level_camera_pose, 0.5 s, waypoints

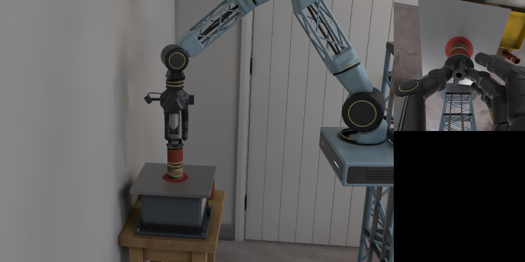R -70 627 1778, 0 100 0, 4 0 100, 19, tips 0 -24 176, 30 35 178, 0 19 178, -30 35 178. Camera 952, 0 32 95, 100 -1 0
R483657694500600500504500600019t500500500i500500500m500500500r500500500

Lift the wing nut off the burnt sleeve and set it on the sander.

R483653694500600500504500600004t500503499m500493498
